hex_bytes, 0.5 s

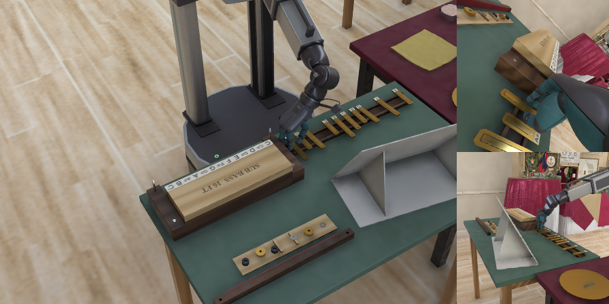R 118 1301 1316, -1 100 0, -88 -1 -48, 18, tips 15 30 122, 24 65 123, 6 62 122, -8 32 78, -18 32 70. Base. Camera 1334, -5 71 70, 100 7 0

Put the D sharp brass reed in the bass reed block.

7FE7FC84B80480F807C3E8008008008008008007FD832815800800800800800800802804802
